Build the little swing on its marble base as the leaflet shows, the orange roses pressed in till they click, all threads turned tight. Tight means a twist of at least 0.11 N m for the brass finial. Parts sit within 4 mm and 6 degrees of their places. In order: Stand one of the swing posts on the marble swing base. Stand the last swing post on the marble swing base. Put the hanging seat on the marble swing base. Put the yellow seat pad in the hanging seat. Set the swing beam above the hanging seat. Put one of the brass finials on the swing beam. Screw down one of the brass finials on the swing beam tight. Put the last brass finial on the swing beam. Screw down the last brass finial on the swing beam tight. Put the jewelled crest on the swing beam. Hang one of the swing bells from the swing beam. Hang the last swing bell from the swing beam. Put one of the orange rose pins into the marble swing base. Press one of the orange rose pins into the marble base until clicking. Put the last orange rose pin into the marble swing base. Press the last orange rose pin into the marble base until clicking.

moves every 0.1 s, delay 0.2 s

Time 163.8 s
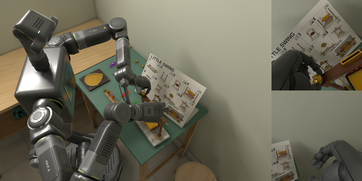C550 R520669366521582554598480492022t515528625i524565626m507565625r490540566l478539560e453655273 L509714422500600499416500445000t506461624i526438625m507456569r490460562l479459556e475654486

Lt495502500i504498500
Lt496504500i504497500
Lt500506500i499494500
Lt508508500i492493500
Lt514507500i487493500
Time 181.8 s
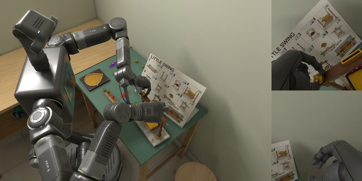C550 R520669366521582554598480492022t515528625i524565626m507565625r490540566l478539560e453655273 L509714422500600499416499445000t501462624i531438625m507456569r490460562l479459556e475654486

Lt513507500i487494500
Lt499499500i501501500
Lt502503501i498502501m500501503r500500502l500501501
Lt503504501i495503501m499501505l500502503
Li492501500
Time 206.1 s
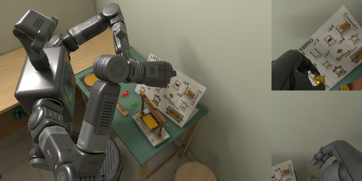C550 R520619366521582554598480492022t515528625i524565626m507565625r490540566l478539560e463634285 L512697425502600502420502440007t516469624i516438625m506455563r490457556l478458551e471637485

L522504451500503499500
L523504453
L522505456500502499500e510522454
L520506461499502499500e508528461
L518508467e504523464
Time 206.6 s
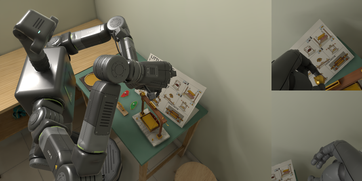C550 R520618366521582554598480492022t515528625i524565626m507565625r490540566l478539560e463634286 L525700399502600502418503443007t516469624i516438625m506455563r490457556l478458551e478642459

L515509474500501499500e501519469
L511511480500501499500t501484495
L507511486
L505510490e499511486
L503507495e500511491
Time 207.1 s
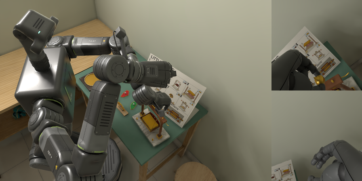C550 R520618366521582554598480492022t515528625i524565626m507565625r490540566l478539560e463634286 L533706385502600502417503444007t516469624i516438625m506455563r490457556l478458551e480652444

Le500507497
L499499501
hold
hold
hold
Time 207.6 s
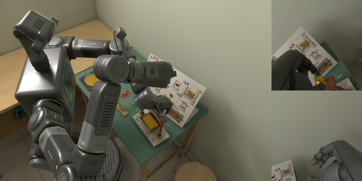C550 R520619366521582554598480492022t515528625i524565626m507565625r490540566l478539560e463634286 L534708384503600501417503444007t516469624i516438625m506455563r490457556l478458551e480655442

hold
L498500502
hold
hold
hold
L499499501500501500500
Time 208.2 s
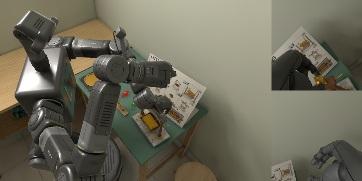C550 R520619366521582554598480492022t515528625i524565626m507565625r490540566l478539560e463634286 L534708384503600501417503444007t516469624i516439625m506455563r490457556l478458551e480655443

L499501501
L499503502
L500504502
L500505502e500508500
L499505502501501499500e501512499
L498505501e500509500
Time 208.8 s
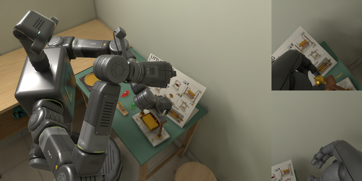C550 R520619366521582554598480492022t515528625i524565626m507565625r490540566l478539560e463634286 L534710384503600502417503445007t516469624i516438625m506455563r490457556l478458551e480657443

L498505501500500500500e500507499
L499503501e500505498
L499504501
L499503501
L499502501
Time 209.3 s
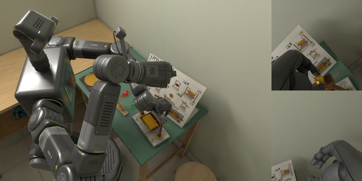C550 R520619366521582554598480492022t515528625i524565626m507565625r490540566l478539560e463634286 L534713384503600502416504445007t516469624i516438625m506455563r490457556l478458551e480660443

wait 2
Lt501490497i502510497m500500501r500500501l500500501
Lt500502500i500498500m500500502r500501502
Lt500505500i500495500m500500503l500501502
Li499496500r500501502
Lt501503500m500500502r500500502l501501502
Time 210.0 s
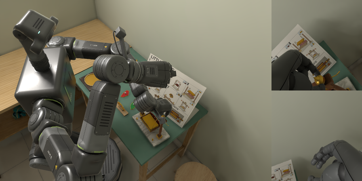C550 R520618366521582554598480492022t515528625i524565626m507565625r490540566l478539560e463634286 L534714384503600502416504445010t516471624i516436625m506455565r490458557l478458552e480661443

Lm500500502r500500502
Ll501500502
Lt501495499i500505499m500500502r500500501
Lt500488498i501512498r500500501
Lt500483496i502517496
Lt497485497i503516496m500500501l500500501
